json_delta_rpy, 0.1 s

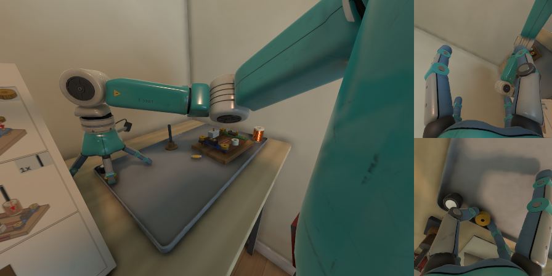R 506 -141 17, 3 7 -100, -97 25 -1, 24, tips 0 -19 123, 96 0 109, 0 19 123, -92 0 112. L 339 -20 424, 28 -96 -7, -92 -25 -29, 126, tips 0 73 123, 73 0 123, 0 -73 123, -73 0 123. Base. Head -51 24. Camera 135 -72 250, 57 -71 -41, -78 -62 0

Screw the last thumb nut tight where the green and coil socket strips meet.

{"right": {"grip": 0.05, "thumb": {"thumb_x": 0.0, "thumb_y": 10.1, "thumb_z": -4.0}, "index": {"index_x": -3.0, "index_y": 0.0, "index_z": 2.0}, "middle": {"middle_x": 0.0, "middle_y": -13.7, "middle_z": -6.9}, "ring": {"ring_x": 2.4, "ring_y": 0.0, "ring_z": 2.2}}}
